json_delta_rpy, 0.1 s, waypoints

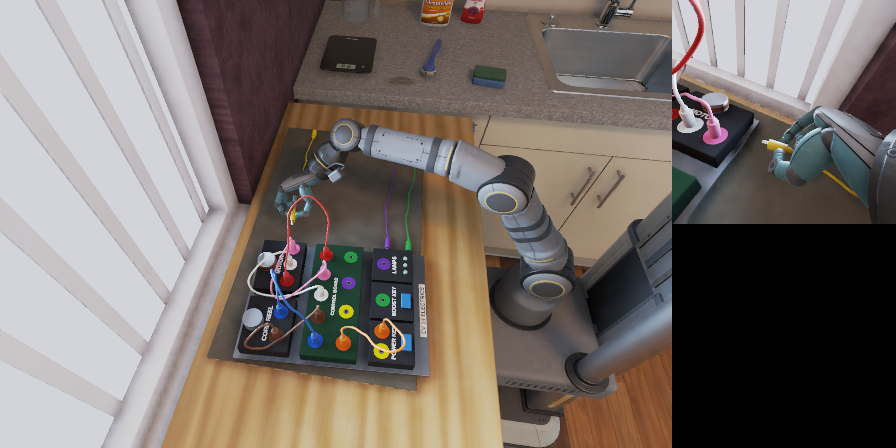R 621 -15 947, 2 51 -86, 100 -3 1, 2, tips 15 27 90, 15 47 92, 6 37 53. Base. Camera 448 507 1623, 9 -61 -79, -99 -14 -1

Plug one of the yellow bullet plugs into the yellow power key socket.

{"arm": {"position": {"x": -35.0, "y": -10.5, "z": 27.9}, "rotation": {"roll": -16.5, "pitch": -0.1, "yaw": 1.2}, "grip": 0.00, "thumb": {"thumb_x": 0.5, "thumb_y": 7.2, "thumb_z": -3.1}, "index": {"index_x": 1.1, "index_y": -5.3, "index_z": -3.5}, "middle": {"middle_x": 0.0, "middle_y": 1.0, "middle_z": -1.0}}, "base": {"forward": 0.3, "left": 0.0, "turn_left": 0.0}}
